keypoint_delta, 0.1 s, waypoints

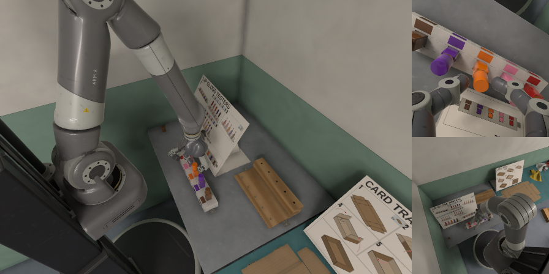R -69 721 545, -2 100 2, -76 -3 65, 32, tips 0 -29 176, 30 115 165, 0 27 178, -30 112 167. Base. Camera 831, -2 72 70, 100 3 0

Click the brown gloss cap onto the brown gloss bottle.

R500485500503500497497500503t500500501i500508494m500500500r500511491 B500500500
